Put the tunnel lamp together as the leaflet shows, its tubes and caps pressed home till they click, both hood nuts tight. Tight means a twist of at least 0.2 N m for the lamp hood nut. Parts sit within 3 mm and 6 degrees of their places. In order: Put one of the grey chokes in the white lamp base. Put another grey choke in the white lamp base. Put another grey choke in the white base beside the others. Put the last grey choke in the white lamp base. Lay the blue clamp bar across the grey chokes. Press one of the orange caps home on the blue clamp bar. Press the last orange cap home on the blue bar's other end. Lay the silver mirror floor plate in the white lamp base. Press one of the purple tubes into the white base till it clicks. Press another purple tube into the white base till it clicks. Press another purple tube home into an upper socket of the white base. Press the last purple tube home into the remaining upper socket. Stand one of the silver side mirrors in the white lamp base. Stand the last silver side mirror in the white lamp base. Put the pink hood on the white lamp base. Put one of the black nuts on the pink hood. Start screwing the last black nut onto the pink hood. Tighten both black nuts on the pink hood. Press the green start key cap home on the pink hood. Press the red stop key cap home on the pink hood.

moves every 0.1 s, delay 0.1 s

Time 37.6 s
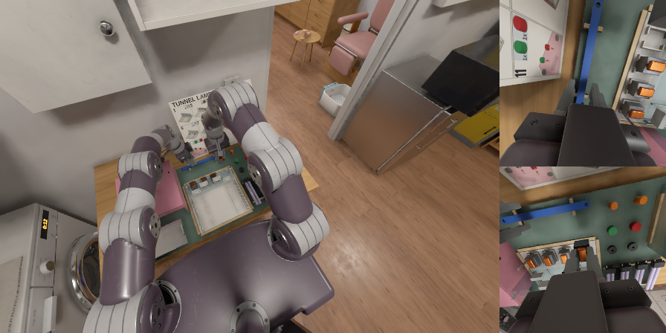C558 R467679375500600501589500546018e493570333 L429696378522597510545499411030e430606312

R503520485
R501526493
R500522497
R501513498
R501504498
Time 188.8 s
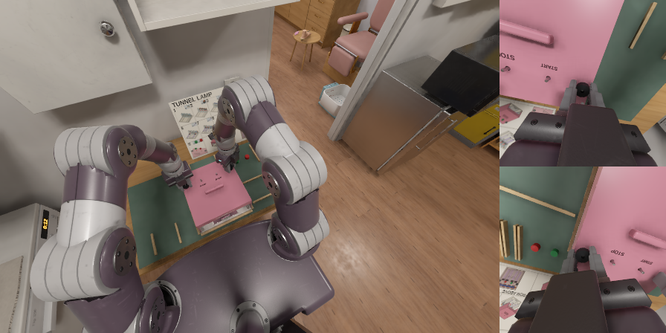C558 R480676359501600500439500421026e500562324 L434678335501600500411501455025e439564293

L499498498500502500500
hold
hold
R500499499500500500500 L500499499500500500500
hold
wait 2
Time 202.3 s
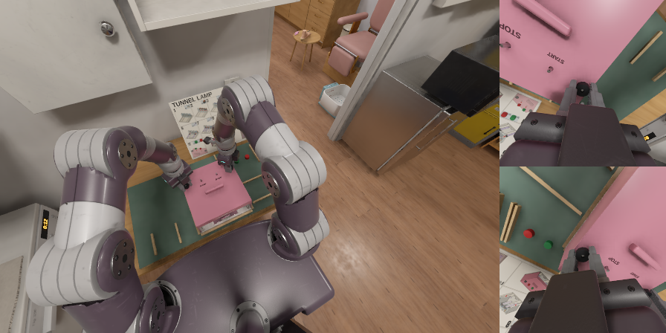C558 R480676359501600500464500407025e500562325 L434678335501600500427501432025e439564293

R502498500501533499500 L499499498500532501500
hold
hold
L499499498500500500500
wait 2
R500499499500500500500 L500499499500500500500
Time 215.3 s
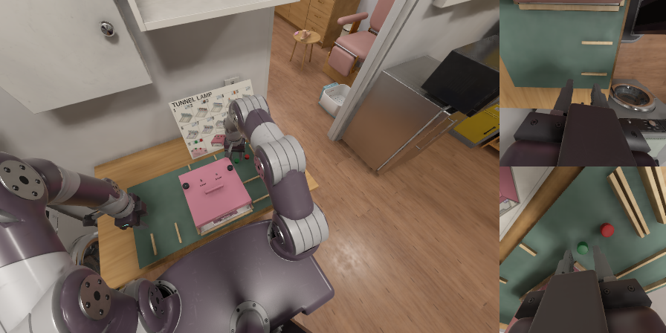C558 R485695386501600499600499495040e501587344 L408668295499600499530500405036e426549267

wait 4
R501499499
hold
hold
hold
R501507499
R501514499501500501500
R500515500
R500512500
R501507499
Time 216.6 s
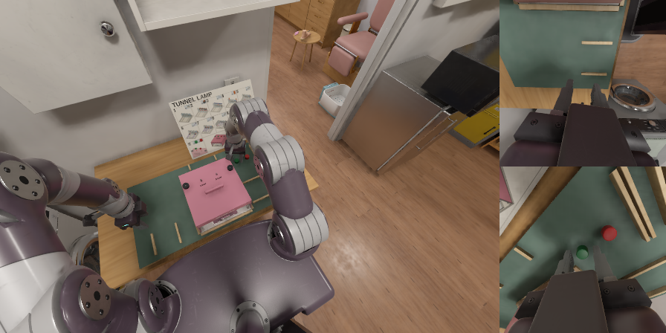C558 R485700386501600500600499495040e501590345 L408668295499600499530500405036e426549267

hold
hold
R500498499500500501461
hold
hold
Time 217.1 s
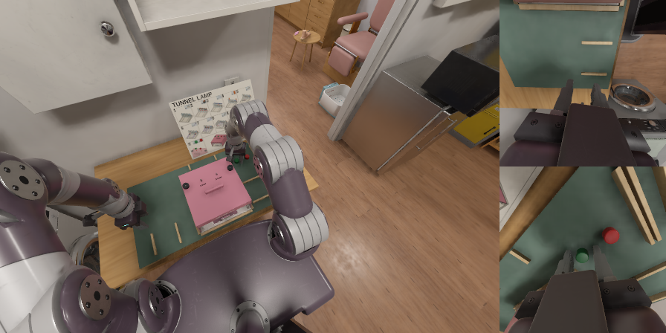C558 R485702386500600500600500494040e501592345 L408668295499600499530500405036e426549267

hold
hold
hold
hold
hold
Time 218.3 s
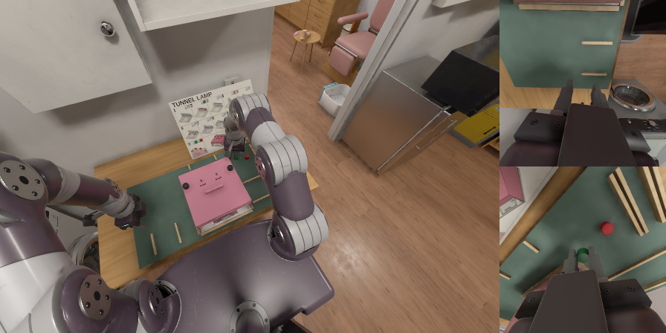C558 R484691385499600500600501495023e502584343 L408668295499600499530500405036e426549267

R490450488
R484459480499499499500
R477470471499497499500
R471481464500497500500
R467490459500498500500 L500499499
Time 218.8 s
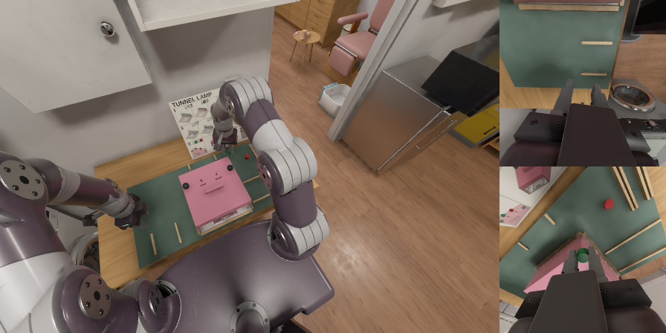C558 R475670375500600501600500498023e500567332 L408668295499600499530500405036e426549267

R466494457499498500500
R466495457499497500500
R466496458499497500500
R467498459499497501500
R473501464499498501500
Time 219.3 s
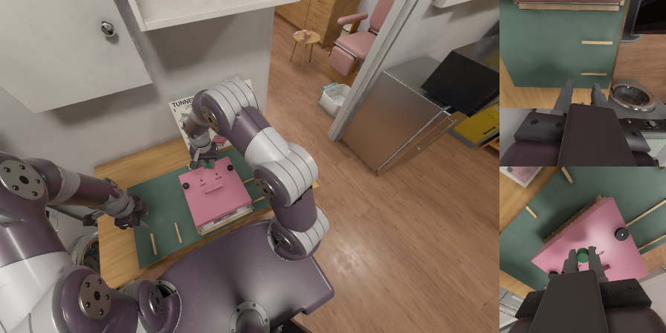C558 R457667354501600501600499503023e491561319 L408668296499600499530500405036e426549267

R479504472500498500500
R488507485
R496509495
R500506499
R501502499500500501500
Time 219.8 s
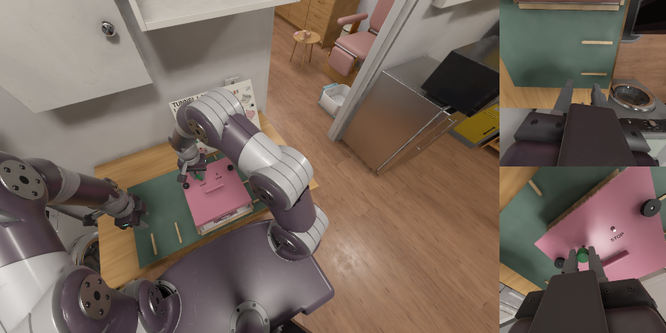C558 R450670344501600501600499505023e485562314 L408668296499600499530500405036e426549267

hold
hold
hold
hold
hold
R502502500
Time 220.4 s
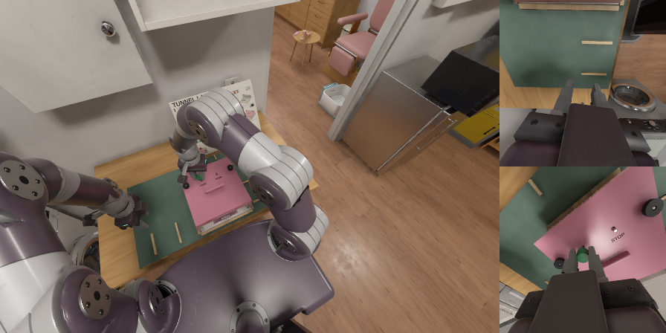C558 R449671344500600501600500505023e485563314 L408668296499600499530500405036e426549267

R503504499499501500500
R503504499
R502503499
R501503499
R501504499
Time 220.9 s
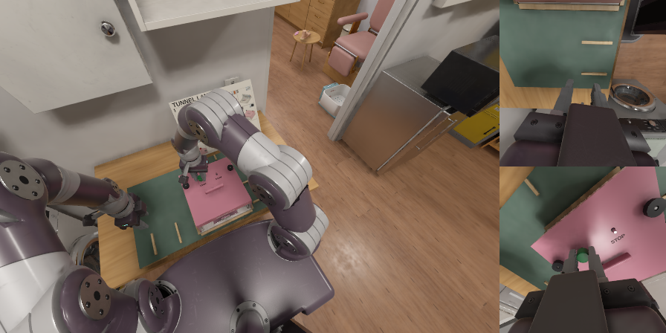C558 R450673344500600500600500504023e485564315 L408668296499600499530500405036e426549267

hold
hold
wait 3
R501503500
R501505500
R501505500
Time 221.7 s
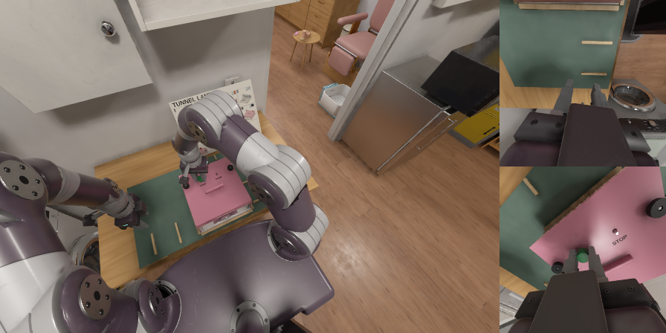C558 R450675344500600500600500504023e484565315 L408668296499600499530500405036e426549267

R502504499
R502505499
R501505499
R501507500
R502509500500500500500
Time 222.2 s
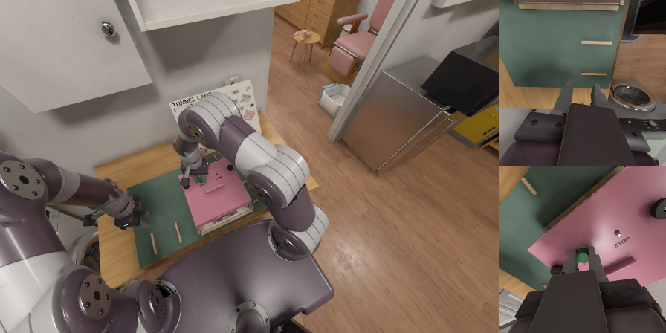C558 R450676345500600500600500504023e483566316 L408668296499600500530500405036e426549268

R502511500
R500500501500500500500
R501500500
hold
hold
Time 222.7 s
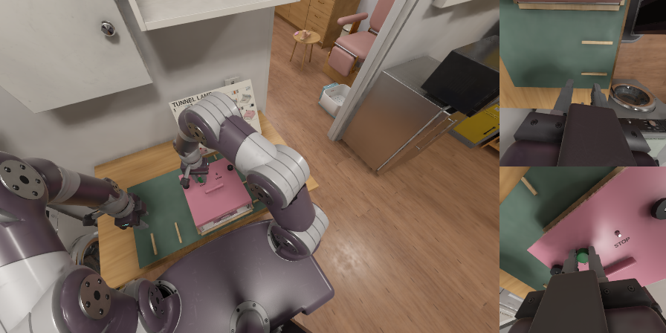C558 R450676344500600500600500504023e484566316 L408668296499600499530500405036e426549267

hold
hold
R502498500
hold
R502497499
hold
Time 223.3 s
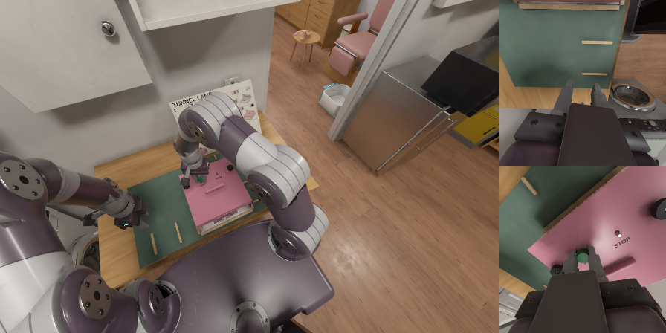C558 R450676344499600500600501504023e484566316 L408668296499600499530500405036e427549267

hold
R502499499
hold
hold
R502499499500500500500
R501499499
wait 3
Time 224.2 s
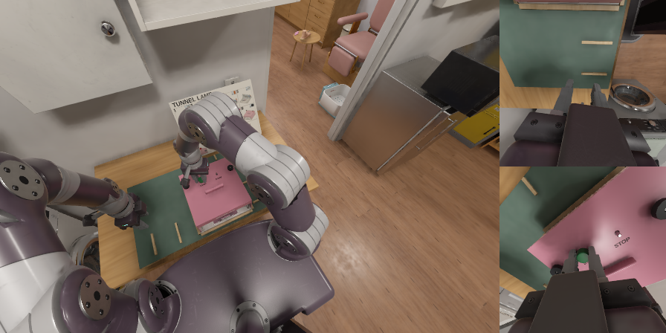C558 R450676344499600500600501504023e484566316 L408668295499600499530500405036e426549267

R501499499500500500510
hold
hold
R501499500
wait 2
R501498499
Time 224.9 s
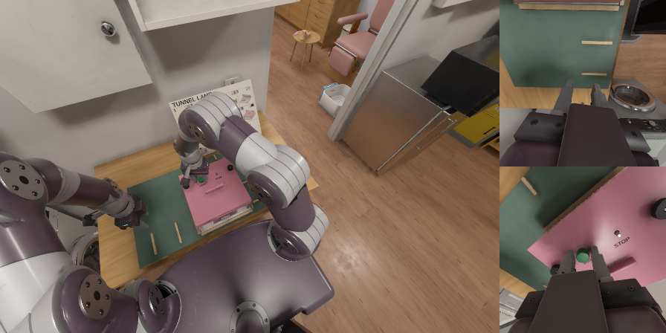C558 R450676344499600500600501504033e484566316 L408668296499600499530500405036e426549267

R501488499
R503478500
R508477505
R514480512500499499505
R523488523
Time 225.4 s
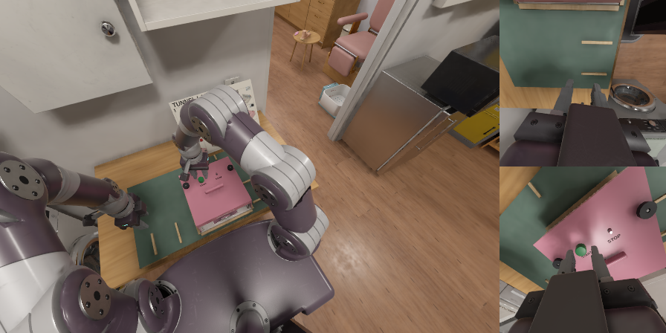C558 R452668346499600500600501504034e487561315 L408668296499600499530500405036e426549267

R531495531500499500500
R536499535500498500500
R537501536
R538503537500498500500
R538504537
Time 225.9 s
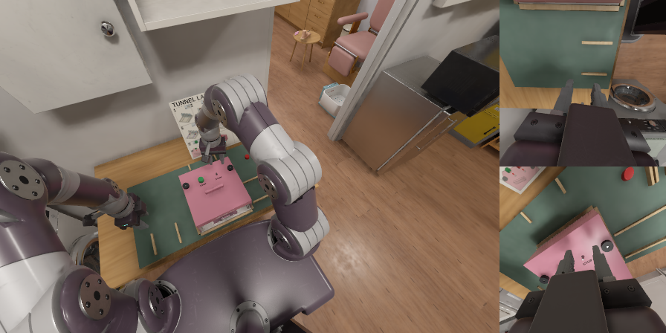C558 R469667363500600499600500507038e496560322 L408668295499600499530500405036e426549267

R537508536501499499500
R535512535501498499500
R533521532
R530529529501499500500
R527535526501499500500
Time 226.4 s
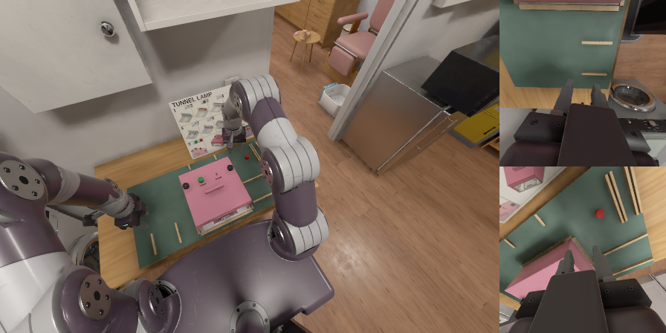C558 R487674382500600499599500510038e505568335 L408667295499600500530500405036e426549267

R525538524
R522536520501499499500
R518532516
R510523509
R504515502
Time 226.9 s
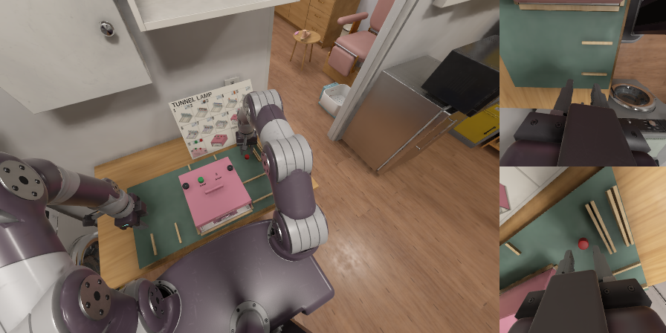C558 R498692392500600499599500512038e510584346 L408667295499600499530500405036e426549267

R501507499
hold
hold
hold
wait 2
R499507499
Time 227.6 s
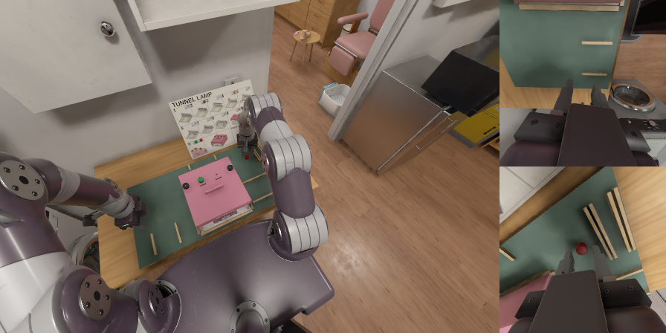C558 R498695393501600499599499512038e510588347 L408667295499600499530500405036e426549267

R499514499501499501500
R499515498
R499512498
R499506499
R500501499
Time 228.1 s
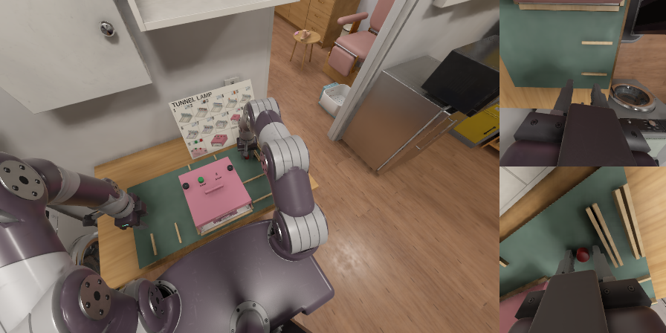C558 R498702393500600500599500513038e510592348 L408667295499600499530500405036e426549267

hold
R501499499500500500462
hold
R500499499
hold
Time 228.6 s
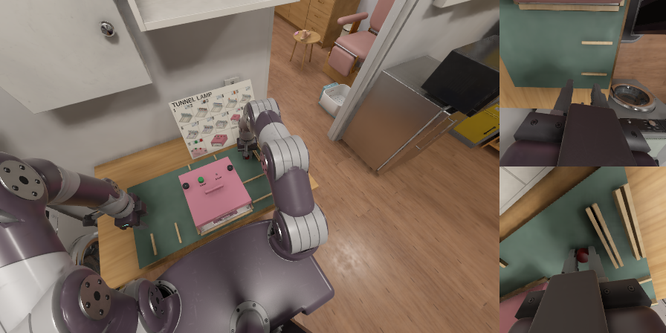C558 R498702393500600500599500513023e510593349 L408667295499600499530500405036e426549267

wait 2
R500488499
R498476497
R491466488500501500500
R484460480
R480457474500501500500
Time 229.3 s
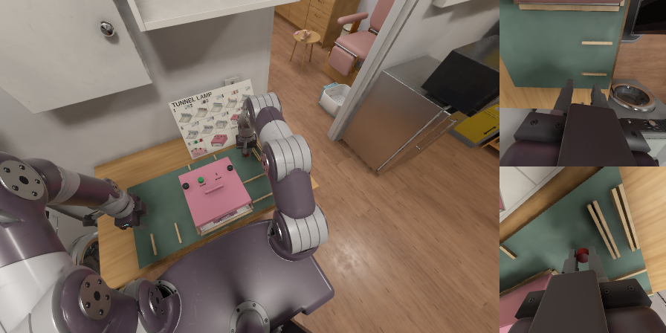C558 R496694391500600501599500512023e509585345 L408667295499600499530500405036e426549267

R479457472499502500500
R478459470
R476463468499502500500
R472470464499502500500
R470479461499502500500
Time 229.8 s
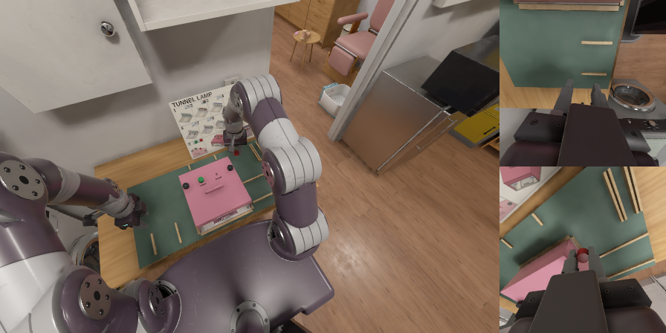C558 R485672377500600501600500509023e504565332 L408667295499600499530500405036e426549267

R468488458499502500500
R467495458499502500500
R472501463499502500500
R479505471499502500500
R488508483
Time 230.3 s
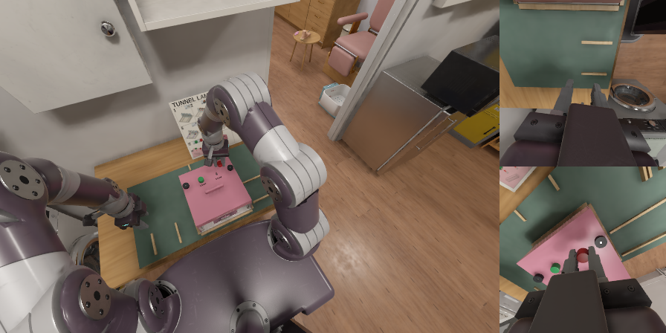C558 R469667357501600501600499505023e497558319 L408668296499600499530500405036e426549267

R496510493
R500507498
hold
hold
hold
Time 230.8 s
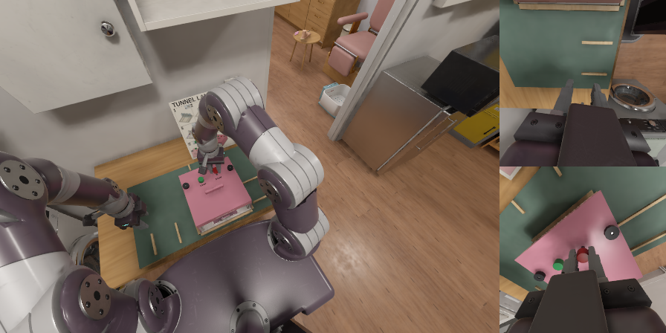C558 R465670352500600500600500504023e494560318 L408668295499600499530500405036e426549267

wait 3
R501503499
R501507499
R501508499
R501506499
R501503499500500501500
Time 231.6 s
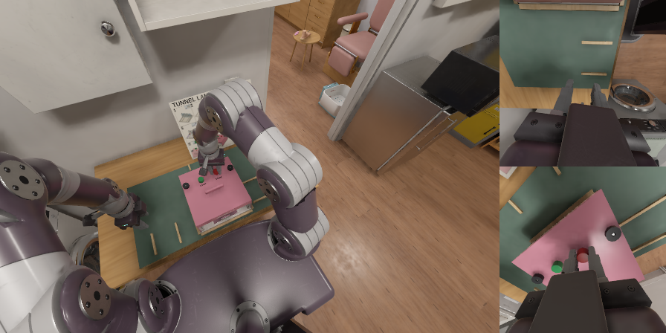C558 R465673352501600500600499504023e493561319 L408668296499600499530500405036e426549267

hold
hold
hold
R501500500
R501503500
R501505499
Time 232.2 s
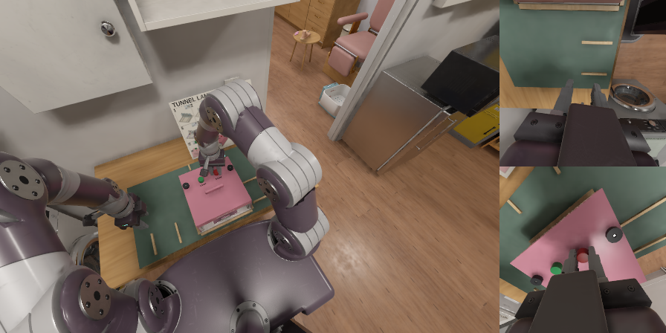C558 R466674352500600500600500504023e493562320 L408668296499600499530500405036e426549267

R501505499
R501505500
R501505500
R501507499
R501509499
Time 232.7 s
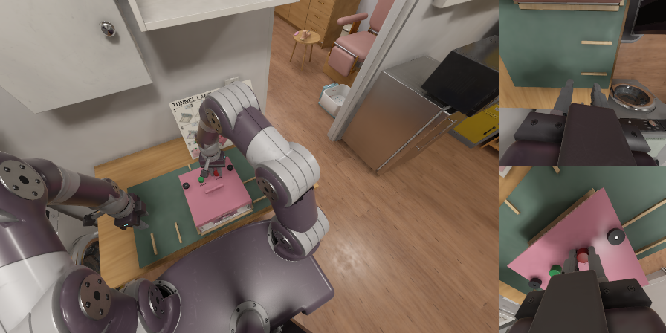C558 R465676353500600500600500504023e492564321 L408668296499600500530500405036e426549268

R501511500
R502513500
R501500501
R501499500
hold
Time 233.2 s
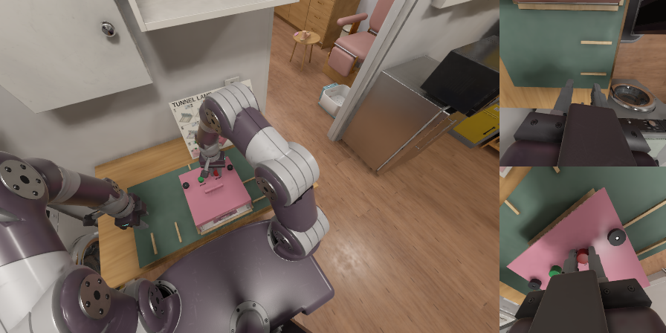C558 R465677353499600501600501504023e492564322 L408668296499600500530500405036e426549268

hold
hold
hold
R501498500
hold
R501497500
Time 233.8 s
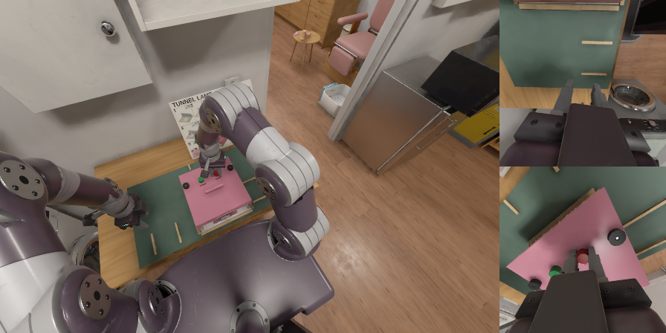C558 R465677352500600500600500504023e492564321 L408667296499600499530500405036e426549267

hold
hold
R501499499
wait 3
R501499499500500500510
hold
hold
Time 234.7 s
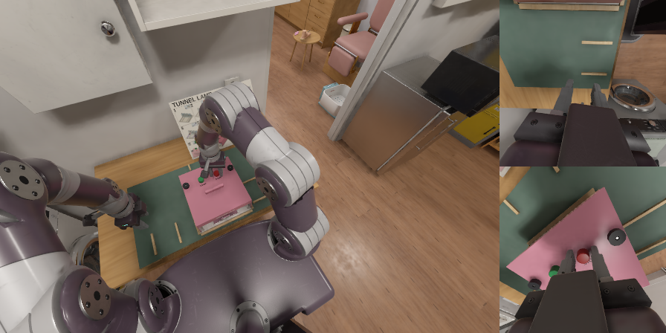C558 R465677352500600500600500504033e492564321 L408668295499600499530500405036e426549267

hold
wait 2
R502489499
R505479500
R517478500
R531482501500500499500
